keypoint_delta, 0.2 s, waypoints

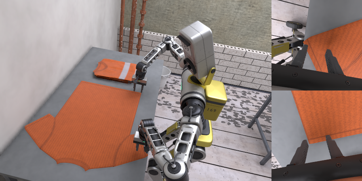R 113 937 1148, 0 100 0, -98 0 20, 45. L 132 937 626, 0 100 0, -98 0 20, 45. Base. Camera 1778, 6 63 77, 99 -10 0

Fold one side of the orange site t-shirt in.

R499520500 L500520501500500498500500498 B499500500
